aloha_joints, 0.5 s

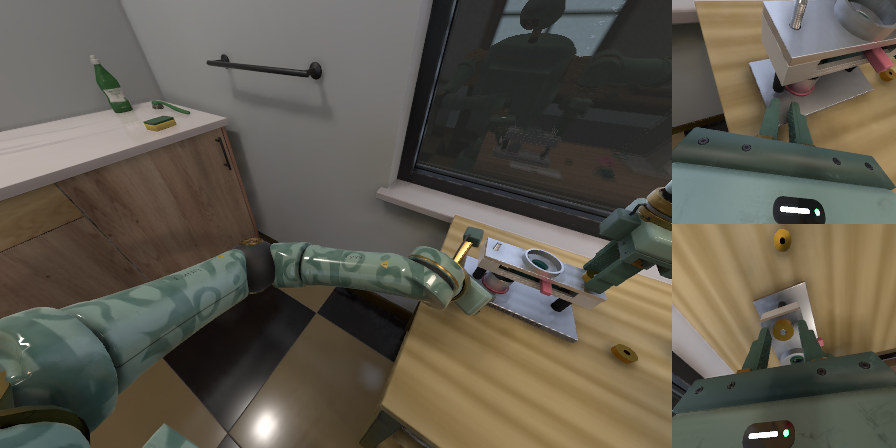R joints 114 49 -93 89 135 -114 4, 576 -291 123, 0 3 -100, -96 28 1, 38. L joints 74 8 -77 99 44 -74 -110, 562 -133 31, 59 -53 -61, -66 -75 1, 14. Torso joints 197. Base. Camera 209 31 436, 69 28 -67, 37 -93 0
[1.295, 0.141, -1.351, 1.722, 0.773, -1.295, -1.927, 0.13, 1.990, 0.856, -1.615, 1.551, 2.354, -1.996, 0.075, 0.34, 0.197, 0.000, 0.000, 0.000]

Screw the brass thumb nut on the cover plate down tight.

[1.294, 0.139, -1.354, 1.712, 0.779, -1.292, -1.930, 0.13, 1.989, 0.859, -1.612, 1.549, 2.356, -2.000, 0.059, 0.00, 0.196, 0.000, 0.000, 0.000]
